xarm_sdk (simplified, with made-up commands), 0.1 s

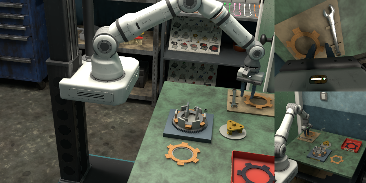R 699 113 35, -1 0 -100, -97 25 1, 35. Base. Camera 555 -1464 890, -20 85 -49, 97 24 1
arm.set_servo_cartesian([699.0, 113.0, 35.3, 179.6, -0.3, -104.5])
arm.set_gripper_position(267)
base.move(0.0, 0.0, 0.0)

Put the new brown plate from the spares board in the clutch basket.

arm.set_servo_cartesian([698.2, 112.9, 28.5, 179.6, -0.3, -104.6])
base.move(-0.2, 0.0, 0.0)
